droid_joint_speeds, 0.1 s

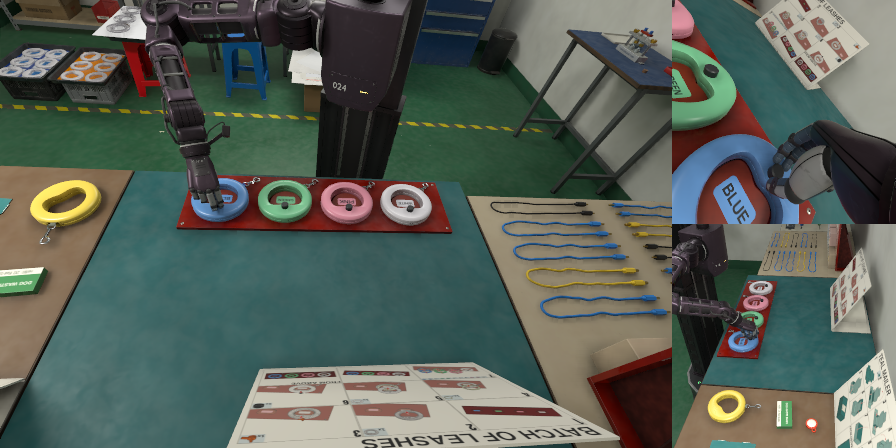R joints 73 78 -99 118 69 -32 6, 417 -243 52, 1 0 -100, 77 64 0, 16, tips 13 25 105, 21 53 105, 5 53 106, -9 35 49, -18 34 45. Torso joints 649. Base. Camera 864 138 648, -63 -11 -77, -28 95 10

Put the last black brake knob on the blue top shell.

[0.00, 0.00, 0.00, 0.00, 0.00, 0.00, 0.00, 0.63, 0.000, 0.000, 0.000, 0.000, 0.000, 0.000, 0.000, 0.000, 0.000, -0.003, -0.007, 0.038, 0.000, 0.000, 0.000, 0.000, 0.000, 0.000, 0.00]
